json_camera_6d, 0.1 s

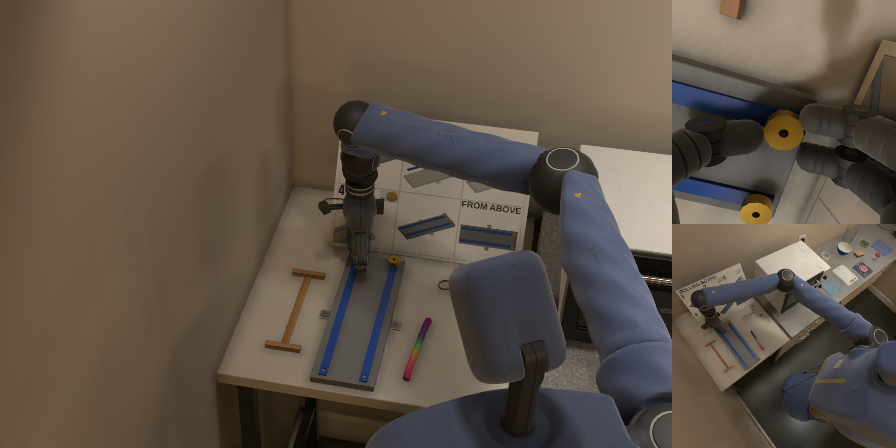R 50 70 2290, 1 77 64, -1 -64 77, 22, tips 0 -25 159, 15 20 160, -15 20 160. Base. Camera 1527, 0 -78 -63
{"arm": {"position": [0.050, 0.070, 2.290], "rotation": [-1.000, 0.015, -0.005, -0.013, -0.636, 0.772], "gripper": 0.022, "thumb": [0.000, -0.025, 0.159], "index": [0.015, 0.020, 0.160], "middle": [-0.015, 0.020, 0.160]}, "base": [0.000, 0.000, 0.000]}

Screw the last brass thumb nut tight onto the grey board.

{"arm": {"position": [0.050, 0.071, 2.290], "rotation": [-1.000, 0.018, -0.013, -0.021, -0.636, 0.771], "gripper": 0.032, "thumb": [0.000, -0.028, 0.159], "index": [0.015, 0.028, 0.160], "middle": [-0.015, 0.025, 0.160]}, "base": [0.000, 0.000, 0.000]}
